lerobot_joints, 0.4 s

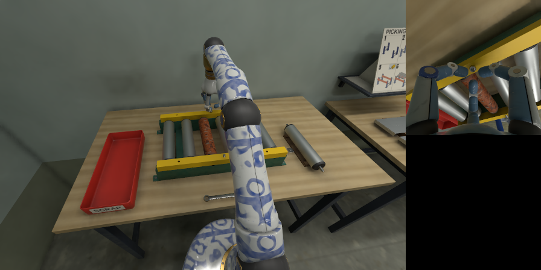R joints -1 44 0 42 0 95 151, 635 11 119, -1 0 -100, -87 -50 1, 21, tips 0 -19 132, 16 10 132, -16 9 132. Torso joints 349. Base. Camera 21 139 557, 71 -10 -70, -14 -99 0
{"j1.pos": -1.2, "j2.pos": 43.6, "j3.pos": -0.2, "j4.pos": 41.8, "j5.pos": 0.0, "j6.pos": 95.2, "j7.pos": 151.4, "grip.pos": 15, "thumb_x.pos": 0.0, "thumb_y.pos": -19.0, "thumb_z.pos": 132.3, "index_x.pos": 16.2, "index_y.pos": 9.5, "index_z.pos": 132.1, "middle_x.pos": -16.0, "middle_y.pos": 9.0, "middle_z.pos": 132.2, "t1.pos": 349.4, "forward.pos": 0.0, "left.pos": 0.0, "turn_left.pos": 0.0}

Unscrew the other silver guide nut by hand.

{"j1.pos": -1.3, "j2.pos": 43.2, "j3.pos": -0.3, "j4.pos": 44.6, "j5.pos": 0.1, "j6.pos": 92.6, "j7.pos": 151.3, "grip.pos": 15, "thumb_x.pos": 0.0, "thumb_y.pos": -19.0, "thumb_z.pos": 132.3, "index_x.pos": 16.2, "index_y.pos": 9.6, "index_z.pos": 132.0, "middle_x.pos": -16.0, "middle_y.pos": 9.1, "middle_z.pos": 132.1, "t1.pos": 349.3, "forward.pos": 0.1, "left.pos": -0.1, "turn_left.pos": 0.0}
